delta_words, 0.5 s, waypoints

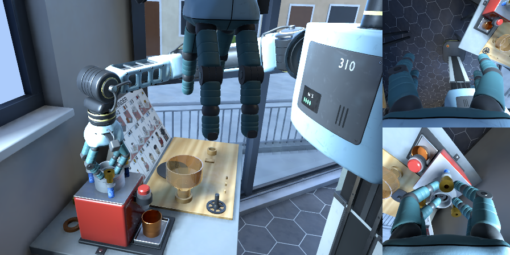R -199 379 575, -5 99 9, -84 0 -55, 23, tips 19 -19 131, 19 20 131, -19 19 131, -19 -19 131. L 28 99 291, 0 100 0, -17 0 99, 112, tips 19 66 131, 19 -66 131, -19 -66 131, -19 66 131. Base. Camera 605, 1 42 91, 100 -3 0

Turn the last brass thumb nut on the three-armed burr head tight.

R left 3 near 1 ccw 9 close 20t500527486i500460476m500462480r500538479 L right 0 B500500500
